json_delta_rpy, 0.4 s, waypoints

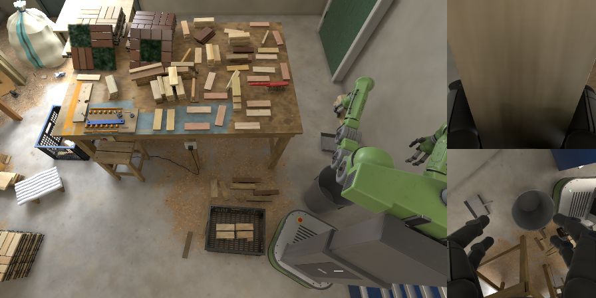R 561 -148 932, -1 0 -100, -100 0 1, 90, tips 18 -53 147, 18 53 147, -18 53 147, -18 -53 147. L 661 264 898, 0 0 -100, -58 81 0, 43, tips 19 29 146, 18 -30 146, -18 -31 146, -18 29 146. Base. Camera -447 486 2091, 40 21 -89, 50 -87 2

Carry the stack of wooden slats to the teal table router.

{"right": {"position": {"x": -1.5, "y": -0.1, "z": 1.0}, "rotation": {"roll": 0.0, "pitch": -0.1, "yaw": 0.0}, "thumb": {"thumb_x": 0.0, "thumb_y": -0.4, "thumb_z": 0.0}, "index": {"index_x": 0.0, "index_y": 0.8, "index_z": 0.0}, "middle": {"middle_x": 0.0, "middle_y": 0.8, "middle_z": 0.0}, "ring": {"ring_x": 0.0, "ring_y": -0.8, "ring_z": 0.0}}, "left": {"position": {"x": -1.2, "y": -0.1, "z": 2.6}, "rotation": {"roll": 0.0, "pitch": -0.1, "yaw": 0.0}, "grip": 0.23, "thumb": {"thumb_x": -0.1, "thumb_y": -27.3, "thumb_z": -10.4}, "index": {"index_x": 0.0, "index_y": 36.5, "index_z": -14.5}, "middle": {"middle_x": 0.0, "middle_y": 37.5, "middle_z": -15.5}, "ring": {"ring_x": 0.0, "ring_y": -35.3, "ring_z": -14.5}}, "base": {"forward": -10.3, "left": -3.4, "turn_left": 0.8}}
